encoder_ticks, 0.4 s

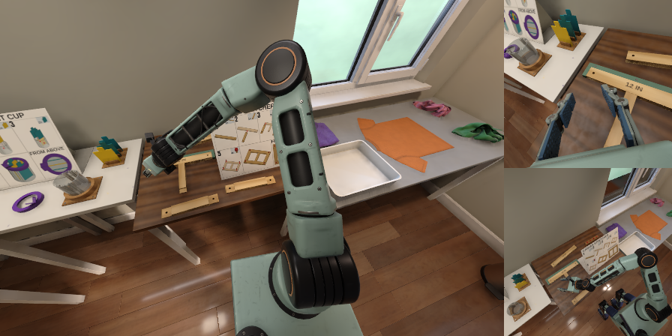R joints 4 50 61 113 -117 30 -94, 494 444 112, 47 52 -72, 74 -67 0, 60. Torso joints 362. Base. Camera -5 123 644, 63 -10 -77, -16 -99 0
2099,2616,2740,3336,720,2389,983,60,362,0,0,2048

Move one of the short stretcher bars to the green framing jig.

2177,2624,2745,3415,622,2238,897,60,362,0,0,2048
